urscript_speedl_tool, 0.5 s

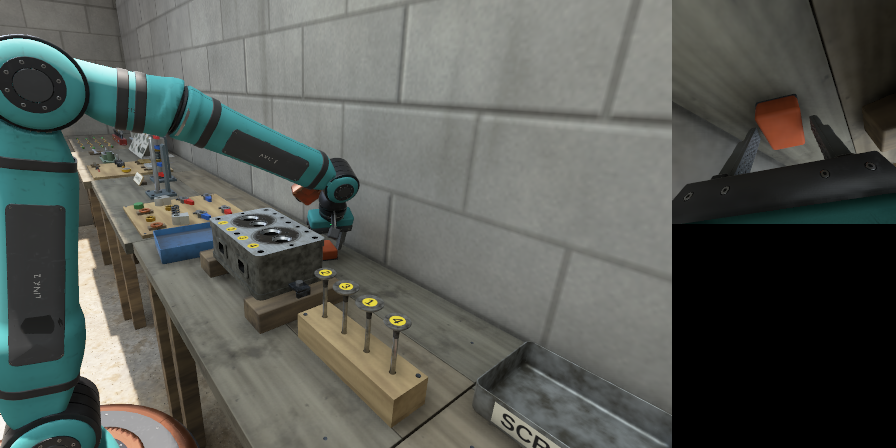R -19 405 916, -13 92 38, -95 0 -32, 70. Camera 1233, 1 35 94, 100 -3 0

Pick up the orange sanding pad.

speedl(in_tool([0.001, 0.000, 0.001, 0.00, 0.00, 0.00]), a=5)
rq_move(216)
